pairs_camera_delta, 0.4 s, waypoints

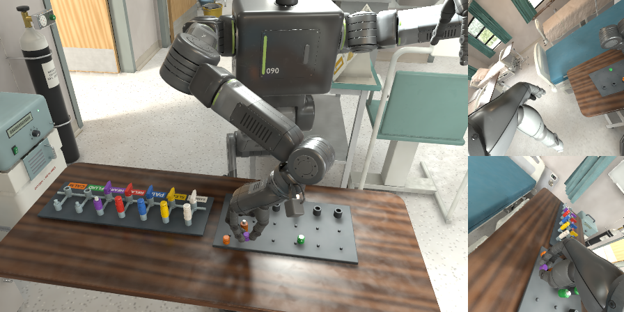R 29 162 762, -1 82 57, -98 -13 18, 6, tips 15 38 124, 24 58 126, 6 60 125, -10 40 63, -21 39 57. L 442 -218 752, 0 82 58, -9 -57 81, 96, tips 15 12 123, 21 -106 124, 4 -106 125, -13 -107 122, -28 -104 102. Base. Camera 1476, 0 -82 -57

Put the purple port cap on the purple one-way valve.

R: position x=-50 y=-55 z=-26 rotation rx=+0.0 ry=-9.6 rz=-6.5 grip=-6 thumb thumb_x=+2 thumb_y=+11 thumb_z=-4 index index_x=-1 index_y=-6 index_z=-2 middle middle_x=-1 middle_y=-5 middle_z=-2 ring ring_x=+0 ring_y=+1 ring_z=-5 little little_x=+0 little_y=+1 little_z=-4 | L: position x=-1 y=+0 z=+0 rotation rx=-0.1 ry=+0.0 rz=+0.0 | base forward=+0 left=+0 turn_left=+0.0
